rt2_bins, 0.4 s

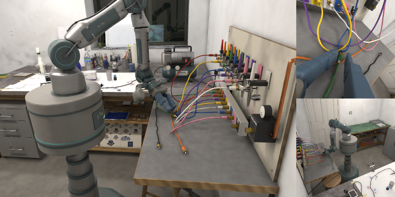R 502 78 892, 59 -61 -53, -63 -76 17, 22. Base. Camera 543 -916 1363, -14 91 -38, 99 13 -4

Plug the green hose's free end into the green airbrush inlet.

0 141 118 113 127 128 111 201 128 128 128
